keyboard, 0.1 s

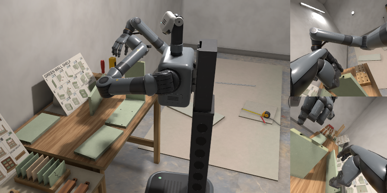R -168 780 2007, -15 98 -15, -54 -21 -82, 72, tips 17 4 123, 28 93 125, 6 92 125, -17 91 121. L -37 749 1887, 9 94 32, -2 33 -94, 0, tips 23 -43 81, 23 -47 124, 6 -44 75, -13 -41 67. Base. Camera 1092, -1 48 88, 100 1 0

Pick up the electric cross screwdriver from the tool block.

R> a8 f7 w19 i2 q1 j1 x2
